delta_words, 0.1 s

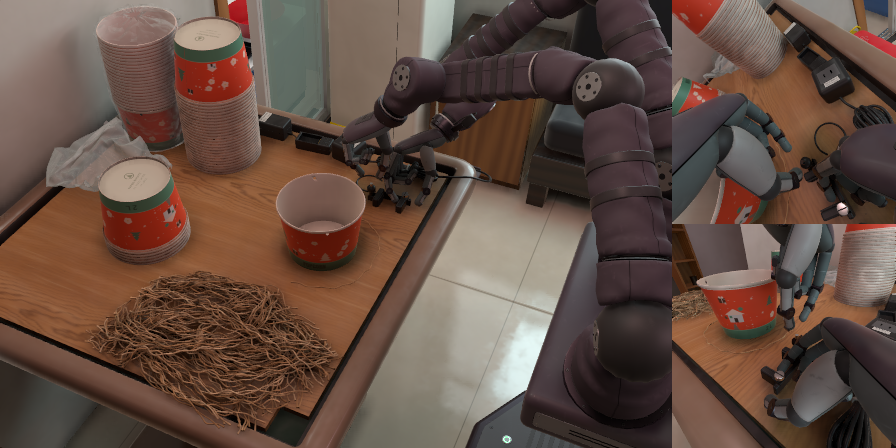R 126 1053 1200, -16 75 -64, -99 -13 9, 17, tips 15 18 139, 15 66 141, 6 35 80, -9 32 70, -23 32 63. L 50 995 1214, 6 99 -12, 91 -11 -40, 11, tips 15 -22 139, 15 -61 141, 7 -35 80, -9 -32 70, -22 -32 63. Camera 1070, -1 68 73, 100 2 0

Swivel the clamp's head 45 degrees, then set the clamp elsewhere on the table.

R away 1 tipaway 0 close 7t500506500i500493499m500500500r500500499l500500499 L down 1 open 1t500500500i500500500m500500500r500500500l500500500
